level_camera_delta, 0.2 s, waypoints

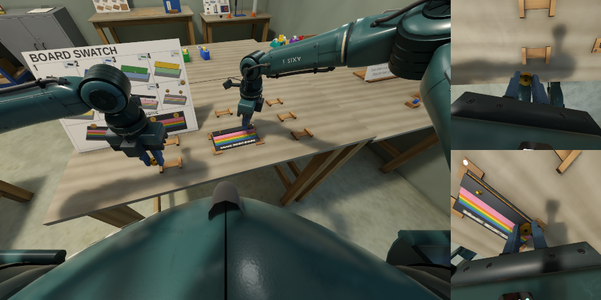R 77 384 429, 0 100 0, 35 0 94, 24. L -195 341 232, 0 100 -1, 100 0 2, 24. Base. Head 0 52. Camera 418, 0 78 62, 100 0 0

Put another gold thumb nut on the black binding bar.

R500500500500500500491 L500500500500500500491 B500500500
